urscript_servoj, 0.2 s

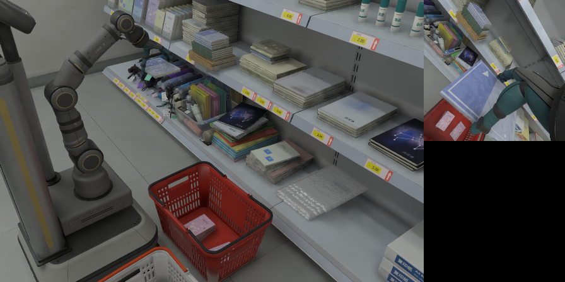R joints 2 -15 -1 72 -2 83 -4, 379 -14 808, 4 -7 -100, 100 -1 4, 81, tips 13 -18 99, 18 95 101, 4 95 103. Torso joints 12. Base. Camera -271 -1201 1378, 50 66 -56, 80 -61 0
servoj([0.0353, -0.2669, -0.0160, 1.2622, -0.0319, 1.4566, -0.0722])
rq_move(0)
set_thumb([0.013, -0.018, 0.099])
set_index([0.018, 0.095, 0.101])
set_middle([0.004, 0.095, 0.103])
set_torso([0.012])
set_base([0.000, 0.000, 0.0000])

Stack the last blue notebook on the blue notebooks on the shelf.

servoj([0.0352, -0.2665, -0.0146, 1.2607, -0.0334, 1.4576, -0.0714])
set_thumb([0.014, 0.008, 0.105])
set_index([0.016, 0.075, 0.107])
set_middle([0.004, 0.084, 0.105])
set_base([0.003, 0.039, -0.0046])
